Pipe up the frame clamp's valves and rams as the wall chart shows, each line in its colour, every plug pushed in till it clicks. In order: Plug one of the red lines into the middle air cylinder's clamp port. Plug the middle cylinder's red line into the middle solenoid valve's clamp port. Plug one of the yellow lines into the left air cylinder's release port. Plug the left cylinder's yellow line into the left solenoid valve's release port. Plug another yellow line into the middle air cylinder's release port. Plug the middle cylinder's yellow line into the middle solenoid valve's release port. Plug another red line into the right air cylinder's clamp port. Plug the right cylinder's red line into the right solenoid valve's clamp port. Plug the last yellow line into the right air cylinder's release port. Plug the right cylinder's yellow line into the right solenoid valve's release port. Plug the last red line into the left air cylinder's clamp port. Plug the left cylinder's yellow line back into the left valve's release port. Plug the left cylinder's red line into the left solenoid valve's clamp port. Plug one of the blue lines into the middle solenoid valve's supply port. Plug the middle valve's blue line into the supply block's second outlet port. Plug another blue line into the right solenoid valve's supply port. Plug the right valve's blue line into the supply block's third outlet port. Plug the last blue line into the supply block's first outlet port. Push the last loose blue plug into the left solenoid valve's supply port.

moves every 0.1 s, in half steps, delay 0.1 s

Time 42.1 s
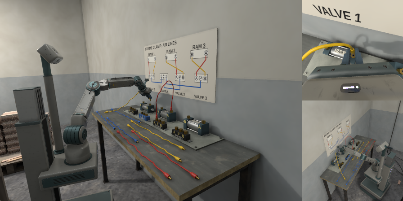C511 R492575637541573555580500440013e388539570

R495512496
R493522493
R496526493
R500522496
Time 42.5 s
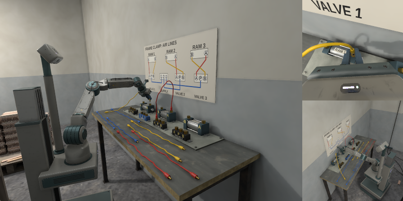C511 R491577637541573555580500441013e386539570

R500516500
R499512503
R501510502
R500510500
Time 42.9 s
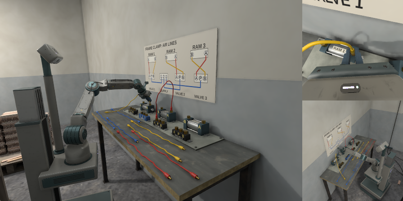C511 R491581637541573555580500440013e386540571

hold
hold
hold
R499512498
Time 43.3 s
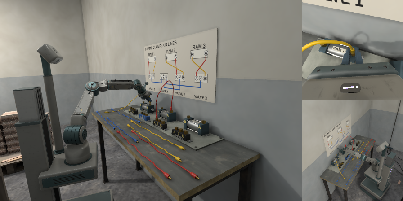C511 R491582637541572556580500440013e386540571

R499520498
R499524498
R499524498
R500526500
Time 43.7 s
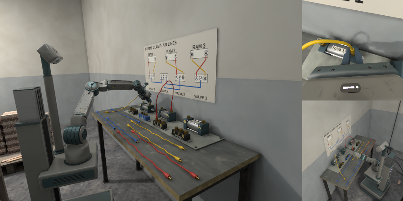C511 R491583636542571556580500440013e385540571

hold
R500512500
R500504500
R499498498
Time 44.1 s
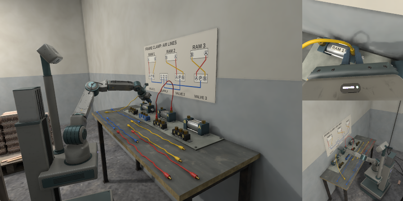C511 R491584636542571556580500440013e385540571

R499494498
hold
R499494498
hold
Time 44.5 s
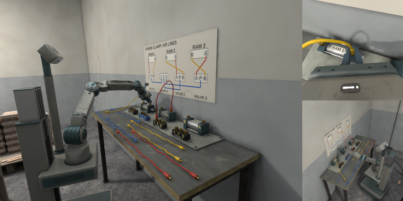C511 R491584637541573555580500440013e386540571

hold
R499498498
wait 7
R500500500500500500510
hold
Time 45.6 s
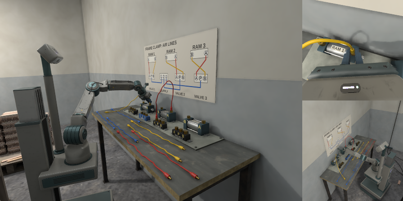C511 R491584637541573555580500440013e386540571

hold
R499500498
R496496493
R481484474
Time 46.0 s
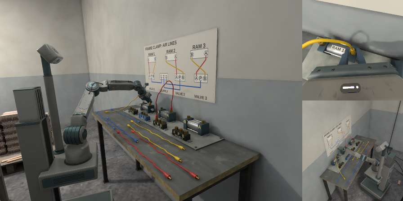C511 R491584636541573555580500440023e386540571

R462470451499500503500
R444462429500504512500
R437466419501506525500
R435470418501510535500
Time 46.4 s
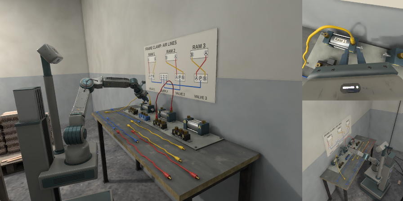C511 R482578625537575555579505439023e378533565

R434476425499512543500
R424480439496514547500
R418484455495514548500
R408492485492514547500
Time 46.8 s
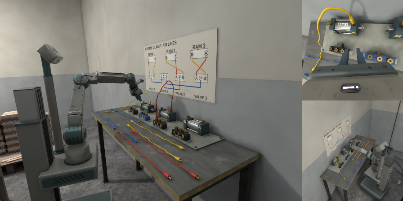C511 R466573610517584552568528432023e373524554

R406504512489516547500
R409512536486516546500e490516522
R416516550485516545500e501524535
R422520560484516543500e508530540
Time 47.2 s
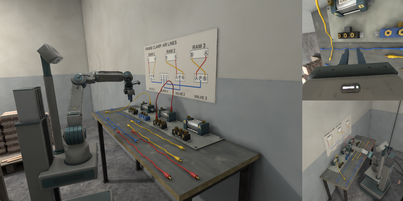C511 R447574614494589544548542423023e370523553

R426520563484516543500
R429520563482516542500
R429520563479516542500
R428520562478516540500
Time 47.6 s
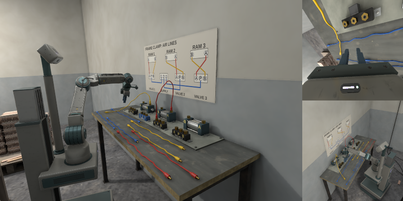C511 R431578627471589535524542413023e372530561

R429520561477516538500
R431522560474516538500e535530530
R431528560472514539500e538534531
R435530557471514537500
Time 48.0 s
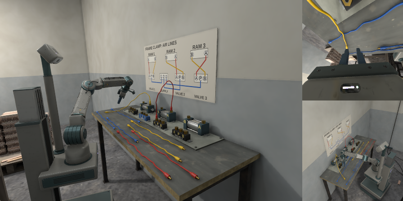C511 R415583640449583522503528404023e378538569

R436538556471512532500
R440546552473510529500
R446550546477508524500
R458550538485506517500
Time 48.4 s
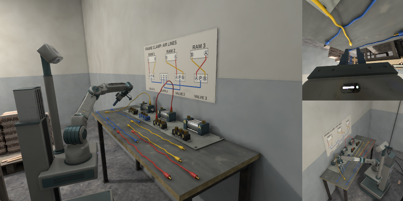C511 R402591652433573510491506401023e385549578

R472540527494504509500
R485522514
R495506503500500500500
hold
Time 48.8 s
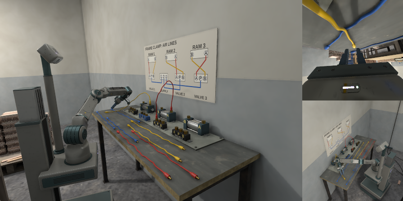C511 R396599657429570508489500401023e386557582

hold
hold
R498500501
R481508500500496500500
R462516500500494500500
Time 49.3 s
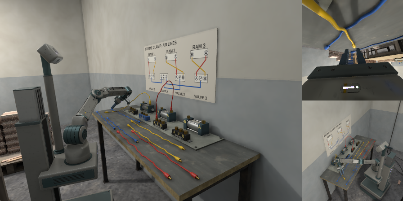C511 R396599657429570508489500401023e386557582

R449522501500490500500
R447524502500488500500
R456528502500492500500
R468528499
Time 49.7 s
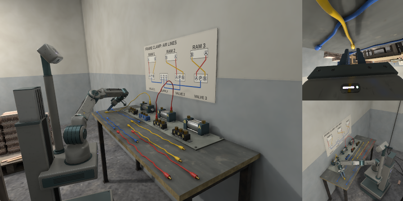C511 R385604657428570502497500400023e380558583

R480524498
R488518500
R496514500
R499510498
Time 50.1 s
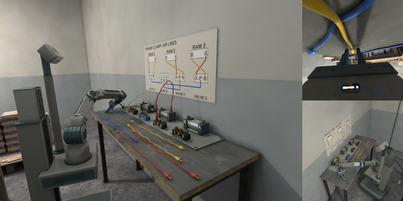C511 R381608657428570502497500400023e375558584

hold
hold
R500506500499500498476
hold
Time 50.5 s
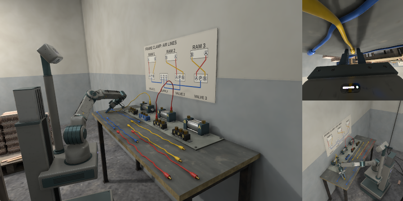C511 R382609657428569503497501400020e375558584

hold
hold
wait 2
R510480486501500497500
R522454475503498493500
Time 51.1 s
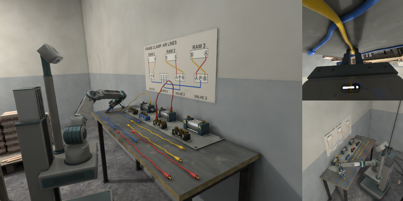C511 R382609657428570502497500400014e375558584

R535440462510496482500
R545446455519496469500
R550452452522494460500
R554458450520492457500
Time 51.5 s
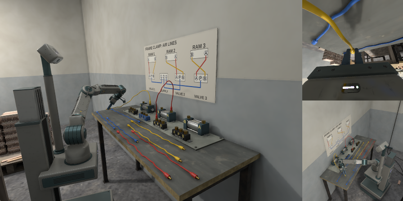C511 R390597649441580509500511401014e371548577

R555466449519490455500e453444444
R558468445519490455500
R559468444518490453500
R559470447515490453500
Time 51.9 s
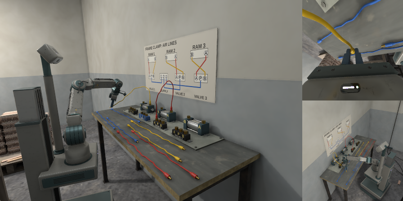C511 R402590637468593519513524404014e360536566

R560470446512490452500
R563470446511490453500
R569472452510490451500
R576474459509490450500
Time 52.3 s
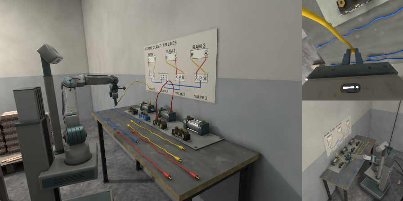C511 R415584626499596527529526408014e350529554

R582480472507490451500
R588486485504490450500
R590496500503492451500
R590502512503492451500
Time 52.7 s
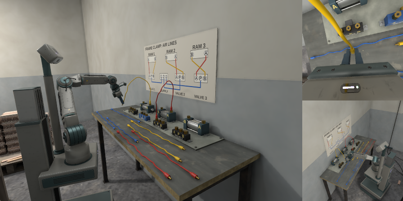C511 R433580621531589532544517412013e345528550

R586508524501494452500e492534540
R576510530500494458500e496540547
R564514531501496471500
R552512526502498485500
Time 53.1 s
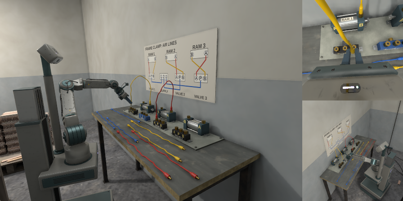C511 R450582626555576535551502414013e344534557

R529508517500500493500
hold
hold
hold
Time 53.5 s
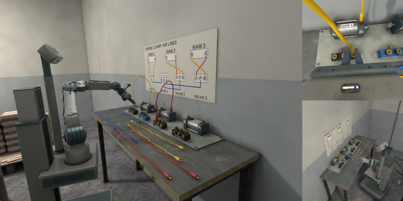C511 R455584629559573535551500414013e347537562

hold
hold
hold
hold
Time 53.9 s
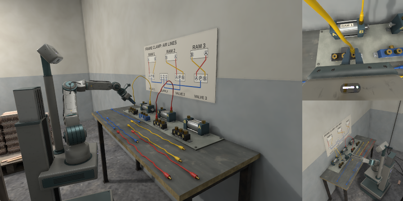C511 R455584629559573535551500414013e347537562

hold
R496512498
R494524494
R495526496
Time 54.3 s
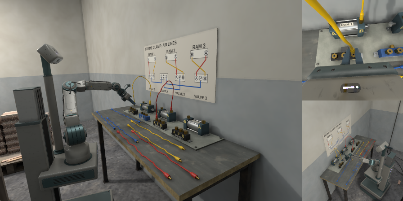C511 R455586628559573535551500414013e346537562

R499522498
R502518499
R503514501
R503510501
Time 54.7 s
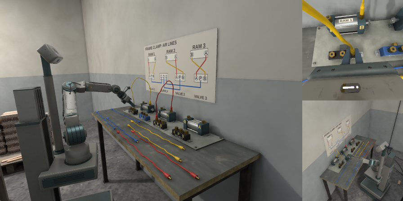C511 R455590628559573535551500414013e346537562

R500508500
hold
hold
hold
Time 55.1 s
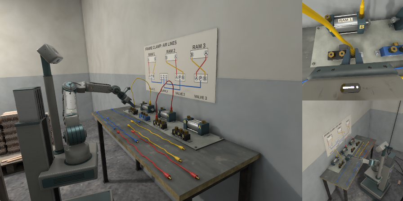C511 R455591628559573535551500414013e346538562

R498512501
R498520501
R498524501
R498524501
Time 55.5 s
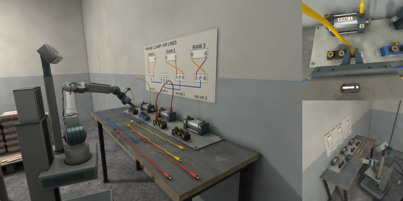C511 R455592628560572535551500414013e346538563

R498524501
hold
R498510501
R498502501
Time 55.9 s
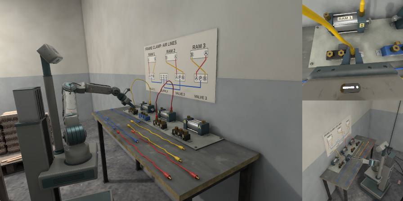C511 R455594628560572536551500414013e346538563

R498498501
R498494501
R498492501
hold
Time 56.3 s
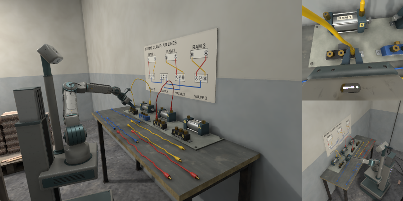C511 R455593628559573534551500414013e346538563

hold
R499498498500500500500
hold
hold
hold
R500500500
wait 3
R500500500500500500510
hold
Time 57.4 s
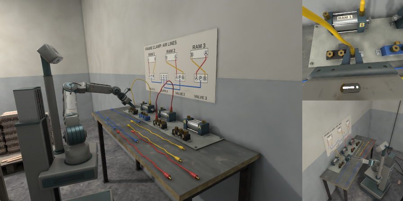C511 R455593628559573534551500414013e346538563

hold
hold
hold
Re516474480
Re528456466
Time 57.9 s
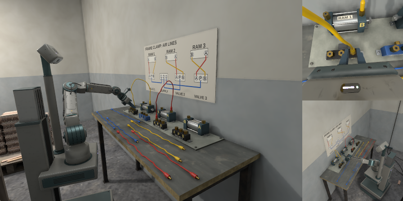C511 R455593628559573534551500414023e346538563

Re533456465
Re530462469
Re531466471
R501500497e530470472
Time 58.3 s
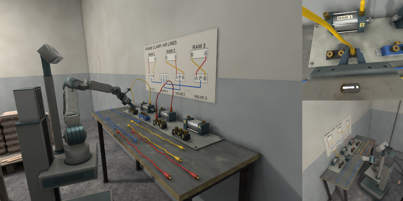C511 R455593628559573534551500414023e353529556

Re531474474
Re530476476
Re531478478
Re529480479
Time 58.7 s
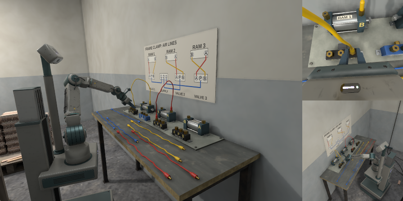C511 R455593628559573534551500414023e360524551

R492496495e520482476
R471484483e494480464
R446476470504502502500
R426476461511506510500
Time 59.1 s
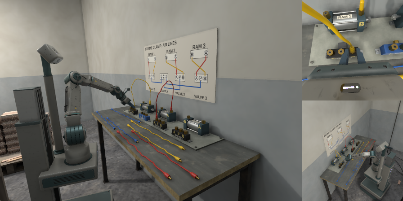C511 R452592626559573534551500414023e363519545

R420484456517510520500
R424490458522514528500
R433494464524518535500
R441496466523520537500
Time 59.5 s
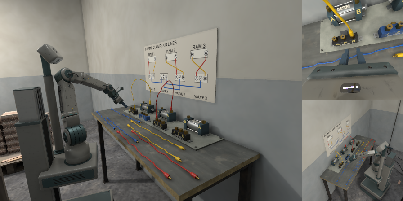C511 R436588618551576540544517412023e357513528

R446496463522518536500e510482430
R457496454521518537500e500488436
R470496448519518538500e493492443
R494494442517520539500e503492448
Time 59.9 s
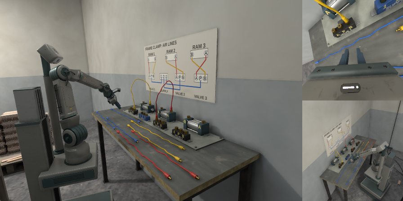C511 R425587609536581547524540412023e359509513

R513492442515520540500
R529494444515522543500
R539496450514522541500
R544496454512520542500
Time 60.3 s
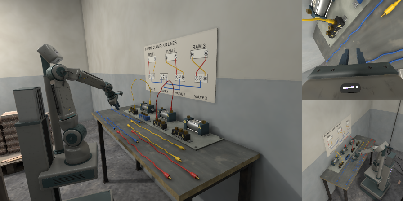C511 R426586597519583552496554416023e361507504

R546496457510520543500
R549496458506522543500
R549496458504522545500
R549498458503520543500
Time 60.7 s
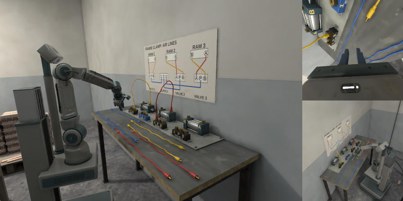C511 R436586587501582557465553423023e370506503

R549502458502520544500
R549506458500520545500
R549508458499520543500
R546514457496518543500
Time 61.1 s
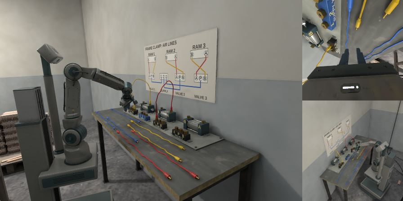C511 R447586578483579559438538431023e386506503

R543522459494516544500
R544530461493516542500
R540538466493514538500
R532542473495510527500
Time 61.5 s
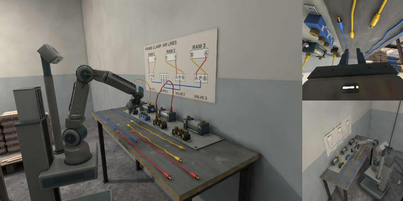C511 R457590569466573560421513440023e404510501

R527542479497506514500
R515526486499502506500
R504510495498500501500
hold
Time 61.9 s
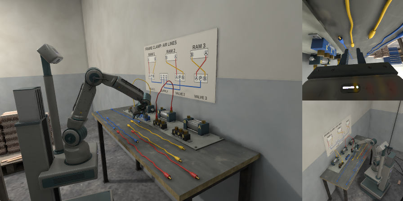C511 R462598564459569560418500443023e415514499

hold
R491510515500502500500
R480518532
R472524541
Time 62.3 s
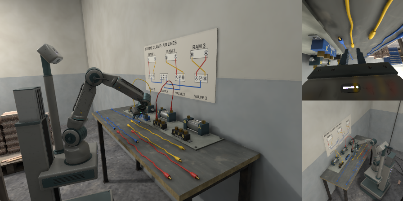C511 R462599565460570559417500444023e415514500

R472526541500502500500
R479530534
R485530526
R491524515
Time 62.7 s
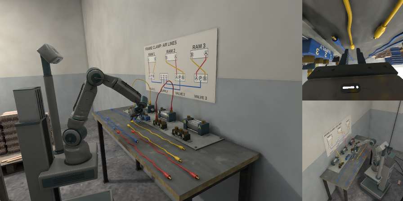C511 R456605574460570560417500445023e416514502

R492518510
R496514505
R500510500
hold
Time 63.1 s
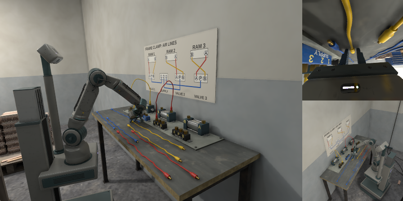C511 R454609576460570560417500445023e418516503

hold
R502504499500500500477
hold
hold
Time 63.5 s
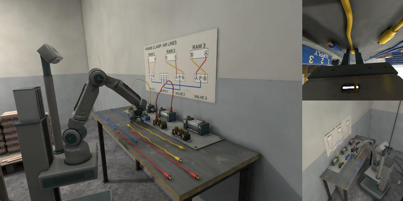C511 R454609576460569560417500445014e419516503

hold
hold
hold
R506476501500500496500
R514450503501498490500
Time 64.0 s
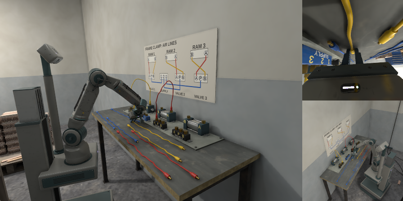C511 R455609576460569560417500445013e419516503

R518438506504490476500
R523444507507486462500
R527450509507482455500
R530456510506482454500
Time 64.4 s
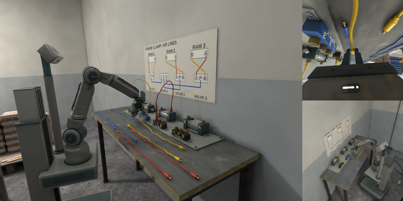C511 R459597578471574560423519439013e410512503

R535460511505480455500
R537462510502480454500
R542466511499480453500
R545470515497480454500
